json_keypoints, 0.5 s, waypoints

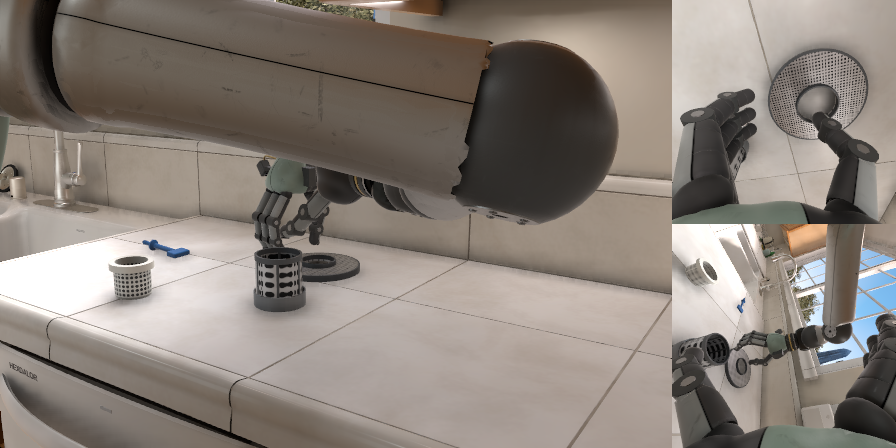R 534 -62 239, 17 98 1, 21 -5 98, 126, tips 0 -99 128, 23 98 132, 0 96 132, -23 98 131. L 705 118 63, 0 1 -100, 98 -17 0, 66, tips 0 43 145, 23 -41 147, 0 -41 147, -23 -41 147. Base. Camera -108 -718 357, 72 65 -22, 67 -74 0
{"right": {"points": [513.6, -180.4, 237.5, 518.7, -58.9, 167.3, 550.1, -65.6, 309.8], "thumb": [0.0, -98.9, 128.3], "index": [23.0, 97.7, 131.7], "middle": [0.0, 96.3, 132.3], "ring": [-23.0, 98.2, 131.3]}, "left": {"points": [705.6, 117.1, 182.8, 747.9, 110.6, 62.7, 663.0, 125.6, 63.0], "thumb": [0.0, 42.9, 145.0], "index": [23.0, -41.0, 146.8], "middle": [0.0, -41.0, 146.8], "ring": [-23.0, -41.0, 146.8]}, "base": [0.0, 0.0, 0.000]}

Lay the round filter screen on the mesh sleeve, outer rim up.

{"right": {"points": [513.7, -180.1, 237.5, 518.8, -58.6, 167.2, 550.2, -65.3, 309.8], "thumb": [0.0, -98.8, 128.3], "middle": [0.0, 97.7, 131.7], "ring": [-23.0, 98.5, 131.2]}, "left": {"points": [703.2, 118.3, 148.0, 740.4, 111.7, 28.0, 665.7, 125.0, 28.0], "thumb": [0.0, 36.4, 145.0], "index": [23.0, -34.5, 146.8], "middle": [0.0, -34.5, 146.8], "ring": [-23.0, -34.5, 146.8]}, "base": [0.1, 0.0, 0.000]}
